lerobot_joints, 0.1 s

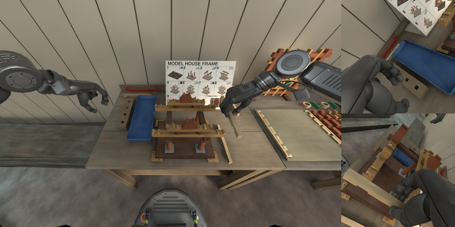R joints 101 66 -90 103 124 -74 -56, 415 -246 996, 0 0 -100, 0 100 0, 9, tips 15 35 124, 24 59 125, 6 59 125, -10 42 57, -22 41 51. L joints 103 78 -85 121 87 -67 21, 431 288 1022, -1 0 -100, -91 42 1, 34, tips 15 -22 124, 23 -71 125, 7 -71 125, -10 -40 66, -22 -39 59. Torso joints 262. Base. Head 0 45. Camera 105 0 1349, 66 0 -75, 0 -100 0
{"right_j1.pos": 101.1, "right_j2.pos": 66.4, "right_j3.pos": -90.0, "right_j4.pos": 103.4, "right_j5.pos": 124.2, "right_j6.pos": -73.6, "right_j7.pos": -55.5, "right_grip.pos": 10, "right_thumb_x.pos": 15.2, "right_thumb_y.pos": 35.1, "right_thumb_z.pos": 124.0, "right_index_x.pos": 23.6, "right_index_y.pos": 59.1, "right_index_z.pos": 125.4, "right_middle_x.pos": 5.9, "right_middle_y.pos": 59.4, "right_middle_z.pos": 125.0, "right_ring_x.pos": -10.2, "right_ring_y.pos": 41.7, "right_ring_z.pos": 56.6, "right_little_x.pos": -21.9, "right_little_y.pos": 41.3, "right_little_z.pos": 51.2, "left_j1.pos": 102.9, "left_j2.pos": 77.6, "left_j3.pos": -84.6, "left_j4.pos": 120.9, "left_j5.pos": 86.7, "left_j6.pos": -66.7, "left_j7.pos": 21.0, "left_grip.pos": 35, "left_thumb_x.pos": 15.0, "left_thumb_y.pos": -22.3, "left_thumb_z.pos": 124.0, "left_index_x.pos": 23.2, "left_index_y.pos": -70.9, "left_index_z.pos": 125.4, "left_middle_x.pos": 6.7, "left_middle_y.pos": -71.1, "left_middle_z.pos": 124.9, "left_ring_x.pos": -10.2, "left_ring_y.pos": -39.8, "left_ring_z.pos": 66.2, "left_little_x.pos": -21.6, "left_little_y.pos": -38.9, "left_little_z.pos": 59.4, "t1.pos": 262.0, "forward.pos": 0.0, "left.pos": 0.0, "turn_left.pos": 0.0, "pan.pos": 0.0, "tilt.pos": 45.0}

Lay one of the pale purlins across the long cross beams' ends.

{"right_j1.pos": 101.9, "right_j2.pos": 62.2, "right_j3.pos": -88.7, "right_j4.pos": 105.8, "right_j5.pos": 123.1, "right_j6.pos": -71.5, "right_j7.pos": -48.7, "right_grip.pos": 0, "right_thumb_x.pos": 16.2, "right_thumb_y.pos": 49.8, "right_thumb_z.pos": 119.3, "right_index_x.pos": 22.0, "right_index_y.pos": 51.2, "right_index_z.pos": 122.5, "right_middle_x.pos": 5.5, "right_middle_y.pos": 53.7, "right_middle_z.pos": 122.6, "right_ring_x.pos": -10.5, "right_ring_y.pos": 41.5, "right_ring_z.pos": 56.9, "right_little_x.pos": -21.6, "right_little_y.pos": 41.7, "right_little_z.pos": 50.7, "left_j1.pos": 102.9, "left_j2.pos": 77.6, "left_j3.pos": -84.6, "left_j4.pos": 121.0, "left_j5.pos": 86.7, "left_j6.pos": -66.6, "left_j7.pos": 21.0, "left_grip.pos": 36, "left_thumb_x.pos": 15.0, "left_thumb_y.pos": -22.4, "left_thumb_z.pos": 124.0, "left_index_x.pos": 23.2, "left_index_y.pos": -70.8, "left_index_z.pos": 125.5, "left_middle_x.pos": 6.7, "left_middle_y.pos": -71.2, "left_middle_z.pos": 124.8, "left_ring_x.pos": -10.3, "left_ring_y.pos": -39.7, "left_ring_z.pos": 66.1, "left_little_x.pos": -21.3, "left_little_y.pos": -38.8, "left_little_z.pos": 59.4, "t1.pos": 262.0, "forward.pos": 0.1, "left.pos": 0.1, "turn_left.pos": 0.0, "pan.pos": 0.0, "tilt.pos": 44.9}
